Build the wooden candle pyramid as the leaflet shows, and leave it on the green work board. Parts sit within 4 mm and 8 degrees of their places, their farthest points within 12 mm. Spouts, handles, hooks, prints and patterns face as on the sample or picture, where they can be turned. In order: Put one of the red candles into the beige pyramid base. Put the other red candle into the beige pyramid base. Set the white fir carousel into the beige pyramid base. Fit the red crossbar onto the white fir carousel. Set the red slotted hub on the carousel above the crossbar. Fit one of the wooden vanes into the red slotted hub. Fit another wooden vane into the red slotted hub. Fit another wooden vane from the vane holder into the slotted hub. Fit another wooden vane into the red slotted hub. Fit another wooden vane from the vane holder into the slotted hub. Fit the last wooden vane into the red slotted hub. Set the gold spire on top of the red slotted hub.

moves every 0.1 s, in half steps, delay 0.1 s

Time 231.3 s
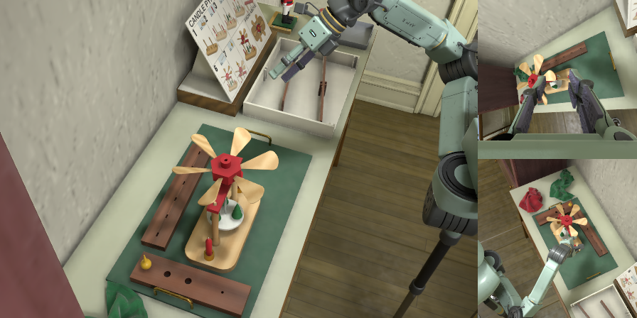C548 R528685484436576487548552571041e641690498

B501503500
B501506500
B502509500
B503512500
B503516500
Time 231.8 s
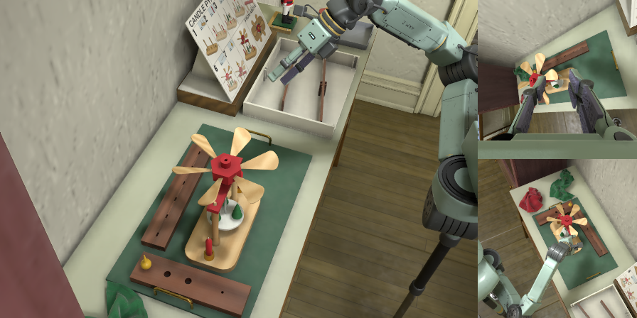C548 R527685480436576487548552571041e639690495

B504519500
B504523500
B505525500
B506528500
B506531500
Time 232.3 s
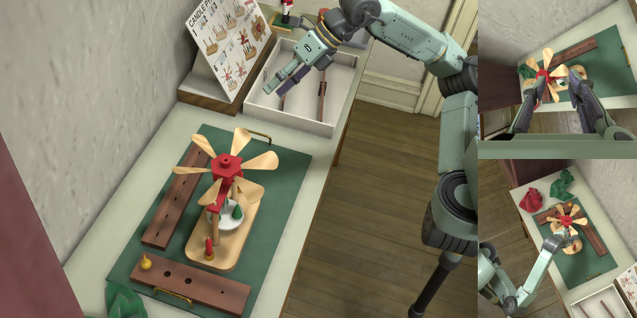C548 R523685469436576487548552571041e637690485

B506534500
B507534500
B508537500
B508538500
B508541500
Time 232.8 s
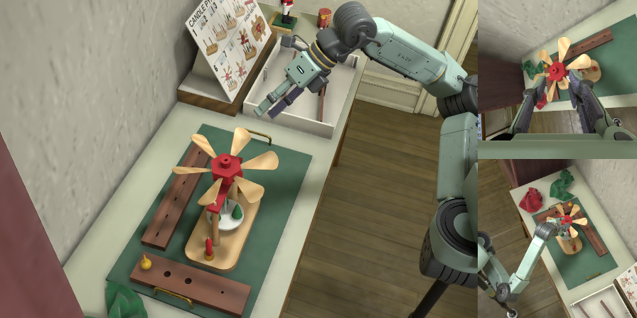C548 R518685451436576487548552571041e631690467

B508542500
B508543500
B509544500
B509544500
B509544500
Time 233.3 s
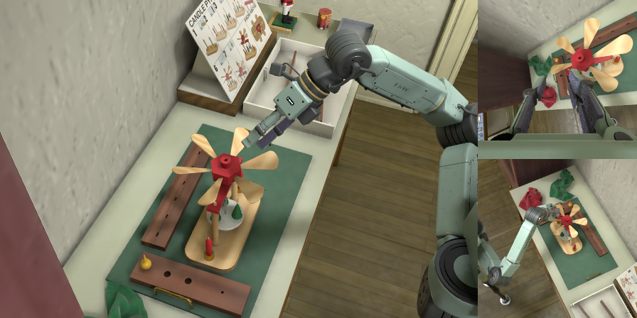C548 R511685427436576487548552571041e625690444

B509545500
B509544500
B509543500
B509544500
B508542500
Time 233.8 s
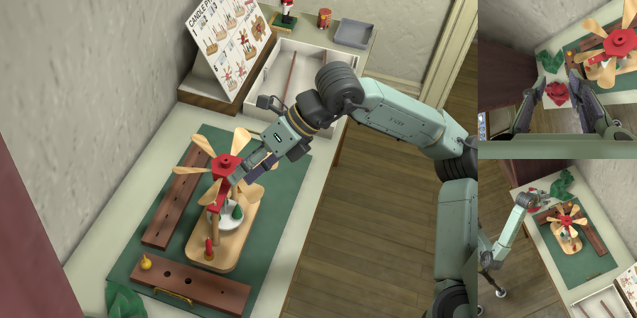C548 R504685404436576487548552571041e617690420

B508540500
B508539500
B507538500
B507536500
B507533500
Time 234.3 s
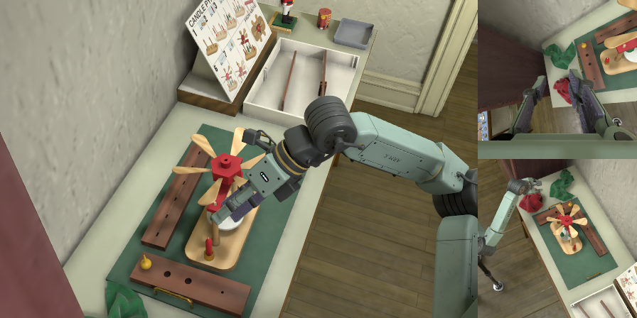C548 R497685380436576487548552571041e610690395

B506530500
B505528500
B505526500
B505523500
B504520500
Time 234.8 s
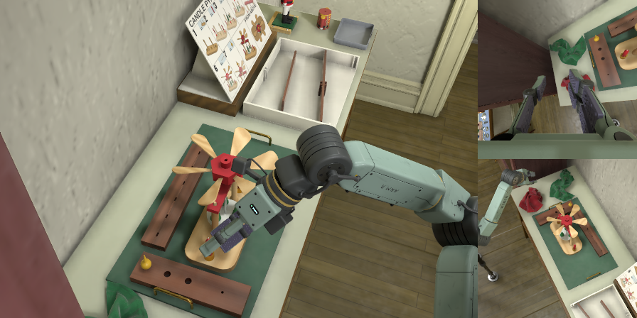C548 R493685367436576487548552571041e606690383

B503517500
B503514500
B502510500
B501507500
hold
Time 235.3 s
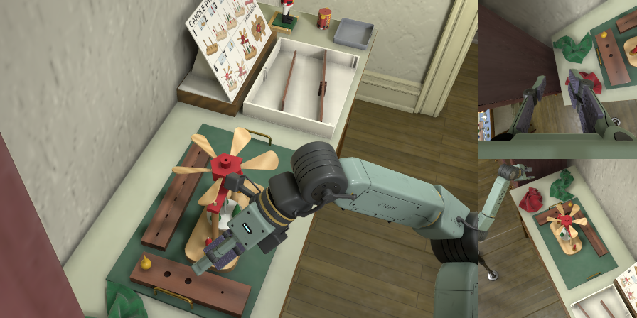C548 R491685359437576487548552571041e604690374

hold
hold
hold
hold
E496500
E478500
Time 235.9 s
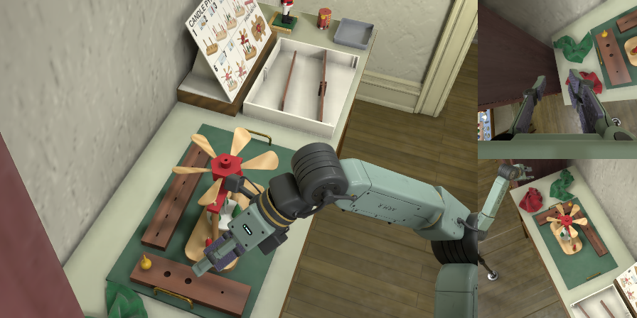C548 R491685359436576487548552571041e604690374

E448500
E416500
E392500
E385500
E398500
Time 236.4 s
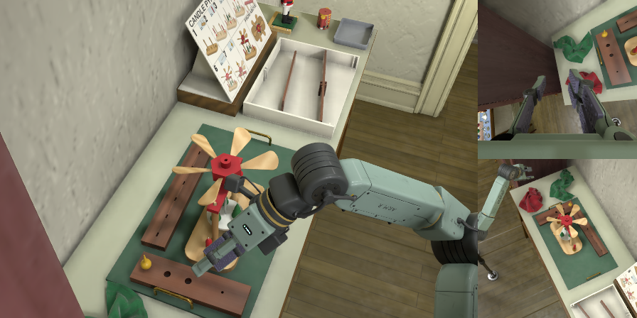C548 R491685359436576487548552571041e604690374

E429500
hold
hold
hold
hold
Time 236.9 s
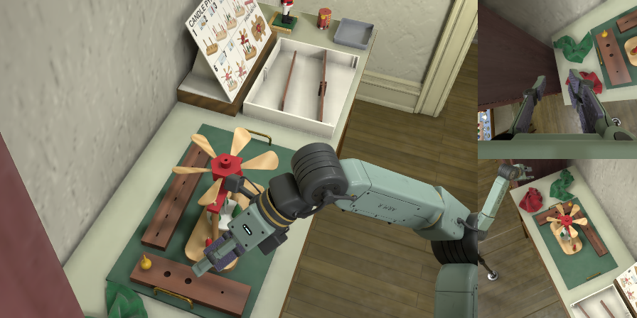C548 R491685359436576487548552571041e604690374

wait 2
R499502502
R494512508501500498500
R487524515503502495500
R476544527506504492500
R466562542508504489500
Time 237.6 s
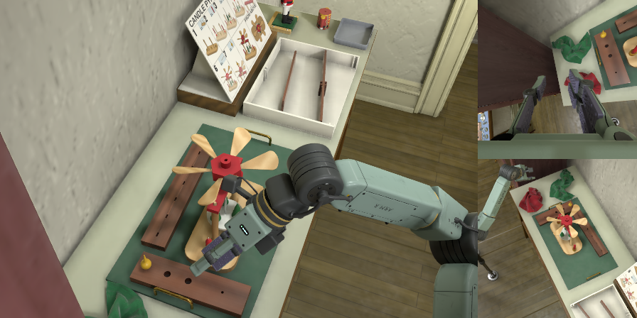C548 R489688361438577488549551571041e603691374

R461572548510504485500
R459576552510506485500
R459576552512506486500
R458578553512506486500
R457576551512506486500
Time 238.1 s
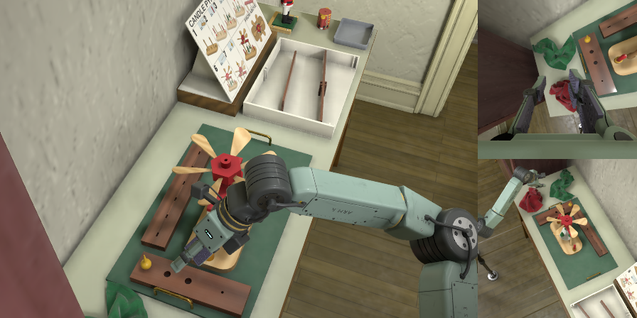C548 R479707374448585498558537573041e594692376

R456576552512506486500
R456576552512506486500
R457576551512506486500
R460576550512506486500
R460578550512506486500
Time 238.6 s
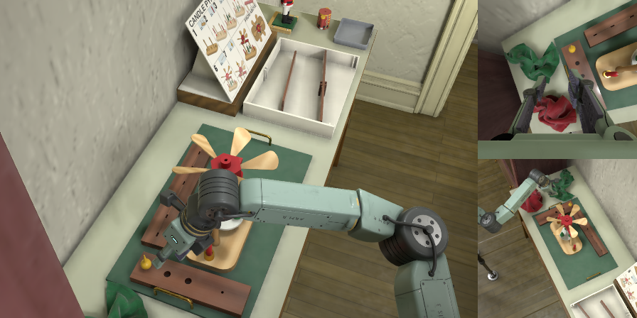C548 R466730389461592510566520573041e576695377

R459578547512506486500
R461578546512506486500
R465568539511504488500
R471560534510504490500
R480544522507504493500
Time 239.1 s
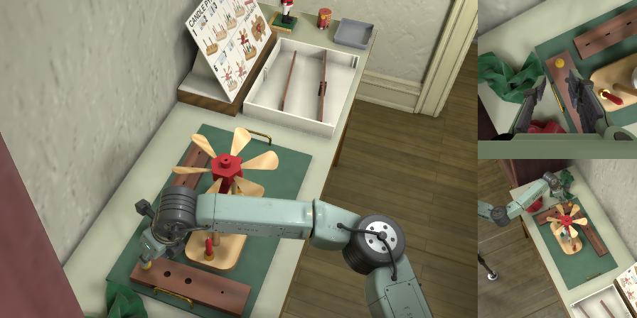C548 R456750401474594520570504571041e560700375

R488526514505502496500
R497510505
R499502502501500498500
R500500500
hold
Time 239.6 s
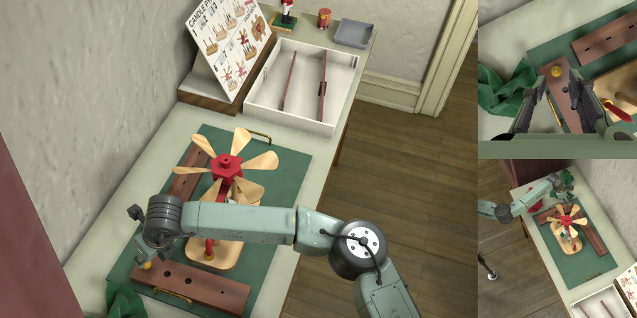C548 R454755404477595523571500570041e557702375

hold
hold
hold
R497508500
R493518503
R491530506
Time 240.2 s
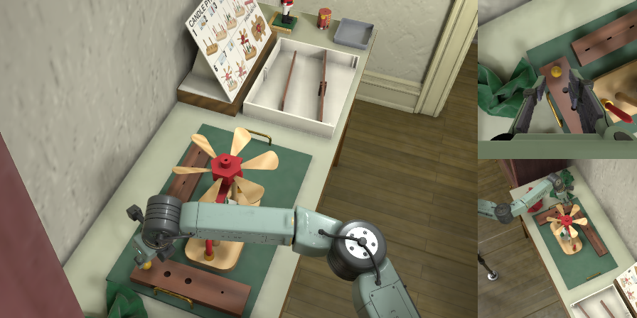C548 R453756404477595523571500570041e557702375

R490540508
R489542509500502503500
R490538510
R493528507500500500500
R495516504
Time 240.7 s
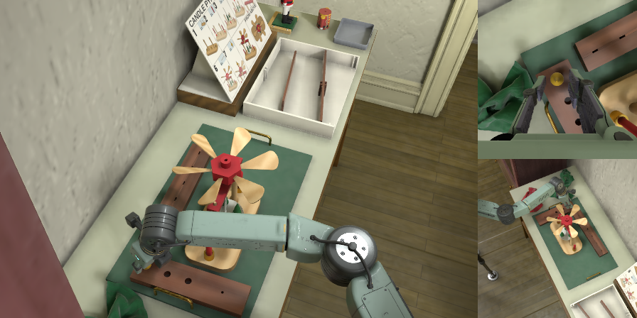C548 R451767406477594523572500570041e554708375

R499508502
hold
hold
R500500500500500500460
hold
hold
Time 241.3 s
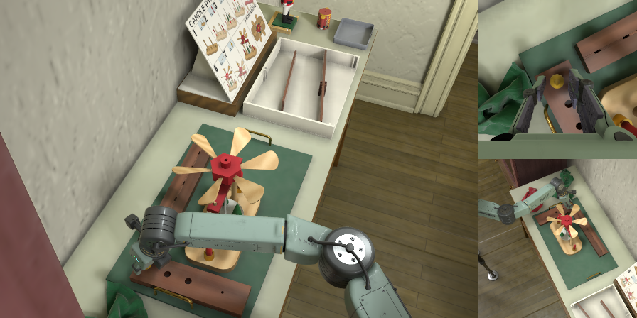C548 R450768406477594523572500570040e553709375

hold
hold
hold
hold
hold
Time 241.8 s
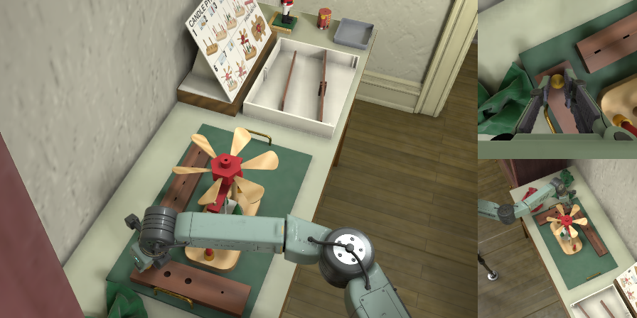C548 R450768406477594523572500570024e553709375

hold
hold
hold
hold
R500498500
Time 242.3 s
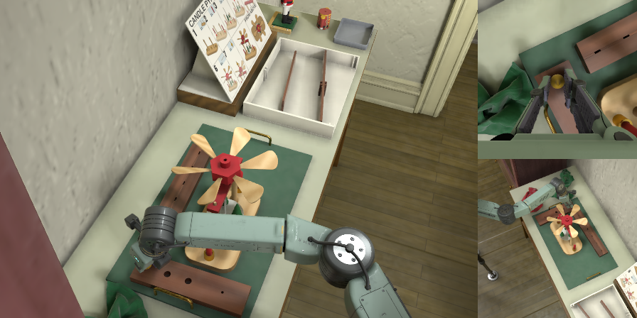C548 R450768406477594523572500570024e553709375

hold
hold
hold
R500494500
R500486500
R503474500
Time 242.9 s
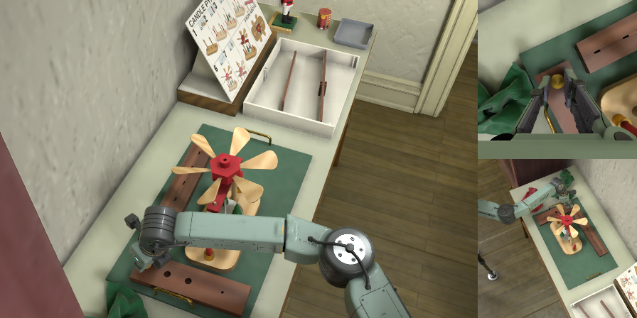C548 R450767406477594523572500570024e553708375

R503460500
R505440503
R513426506
R522416511
R528412515
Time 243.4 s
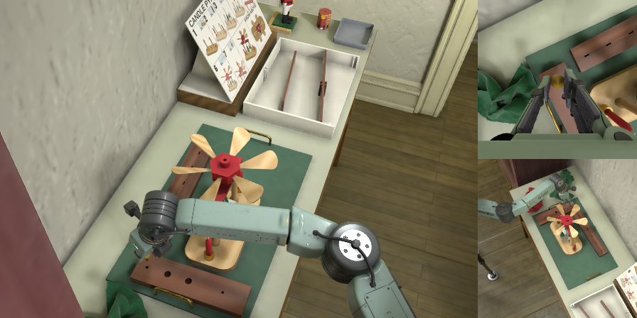C548 R452754407477594523572500570024e555702374

R531408519
R533410519501500498500
R537414521
R542416524501502498500
R545418529
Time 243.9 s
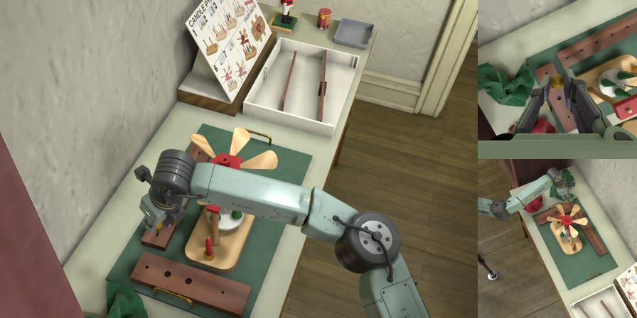C548 R461730412477594524572500570024e560691372

R546422532
R551428536503502500500e517490500
R556434539e516494501
R560442547501504498500
R562452551500504500500
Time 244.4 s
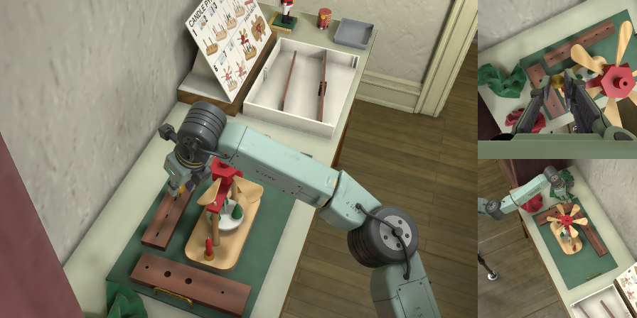C548 R474709421478594525573499569024e565685371

R567464554500504500500
R567478557500504500500e520508509
R561492555500504500500e516516511
R553504550497506500500
R537504534
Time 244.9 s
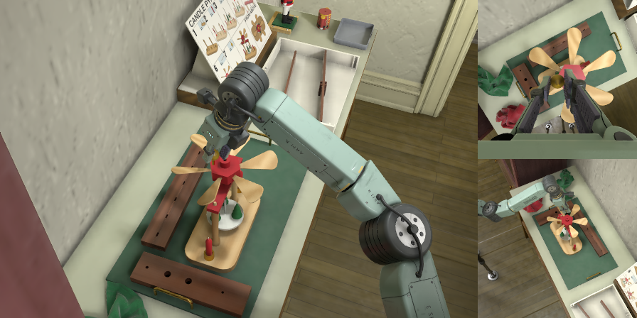C548 R492701435479594526575499566024e570684372

R522504520
hold
R502502501
hold
hold
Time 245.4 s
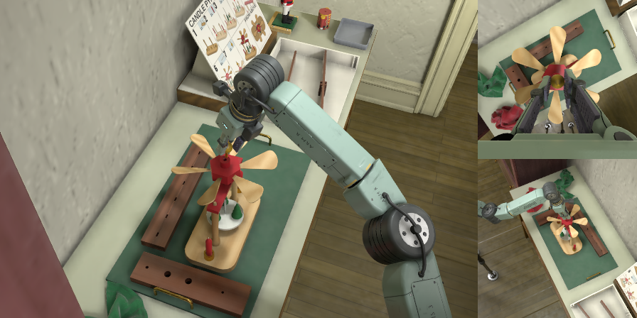C548 R498702441479594525576500565024e571685372

hold
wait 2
R497500500
R494502501497502500500
R494506501
R494508501
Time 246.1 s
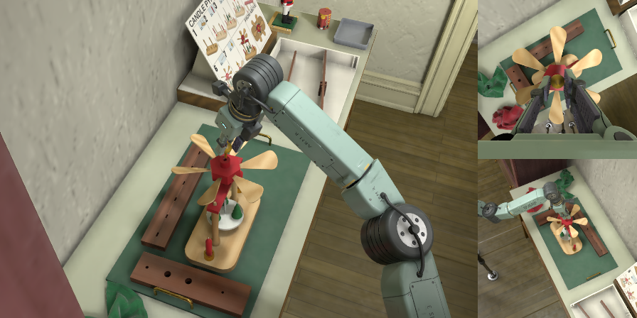C548 R497702441479595524577501564024e570685372

R499508502
R499510502
R500512500
R501514498
R501516498
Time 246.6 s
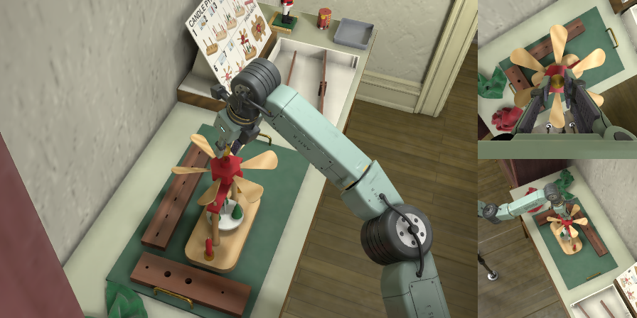C548 R496705441479595524577501564024e571686373

R501522498
R502524501
R502520501
hold
R499516502
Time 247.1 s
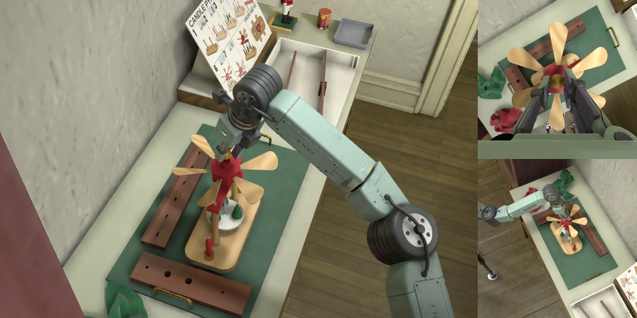C548 R497707440478594525577501564023e574688374

hold
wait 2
R499518504
R499522504
R499524504
R499524502
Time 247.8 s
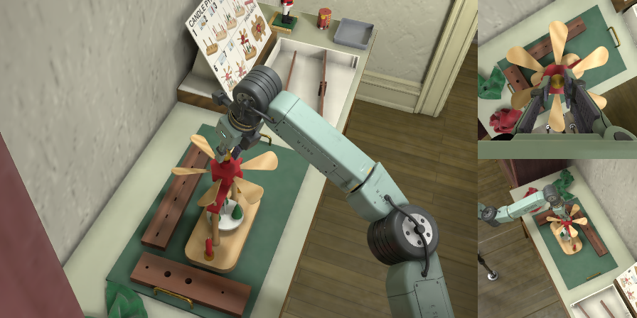C548 R497708440478594525577501564023e574688374

hold
hold
R499520504
hold
R499518504
R502508504496500499500
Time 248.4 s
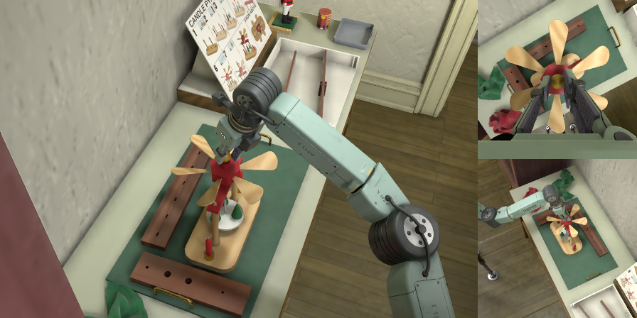C548 R497708440478594525577501564023e575689374

R502496504494498501500
R500494503496496502500
R500494500499494502500
R501498498501496498500
R501502498501498498500
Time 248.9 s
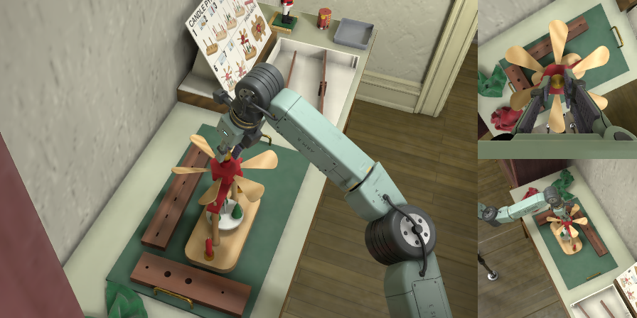C548 R497708441477595522575503566023e574688374

R498504499
R500506500
hold
R500502500500500500517
hold
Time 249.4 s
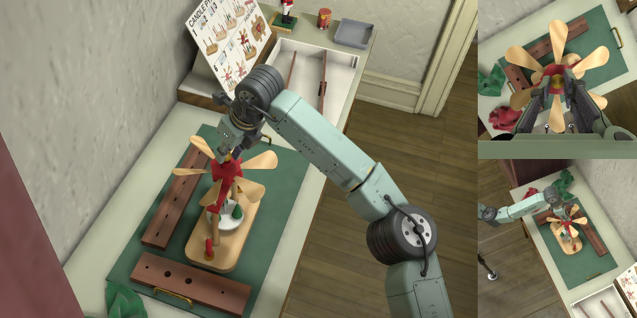C548 R497708441477595523574502567023e574689374

hold
hold
hold
hold
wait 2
R501492498
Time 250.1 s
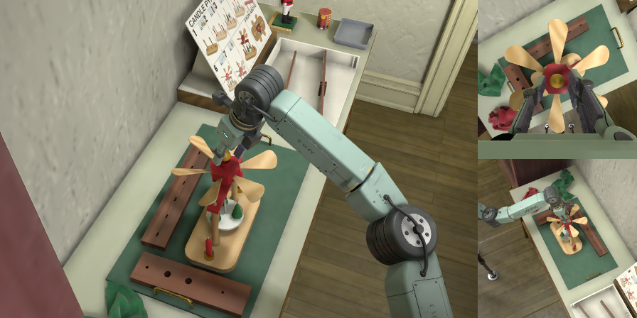C548 R497709441477595522574502567041e574689374

R505480496
R510460490
R513446485
R517440475e499480492
R521442466500500500534e508492499
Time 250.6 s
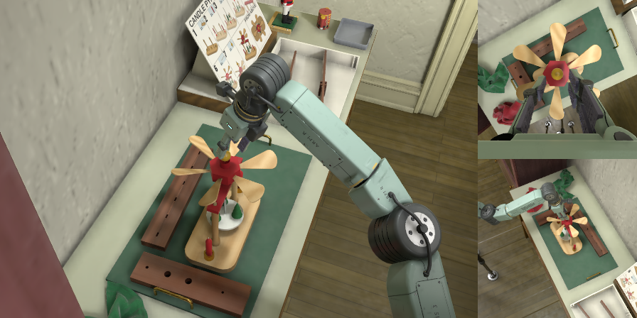C548 R500697437477595523574502567041e574684372

R524448458e515496503
R527454455e520498502
R521468466e515502503
R513480478e505500503
R507492490
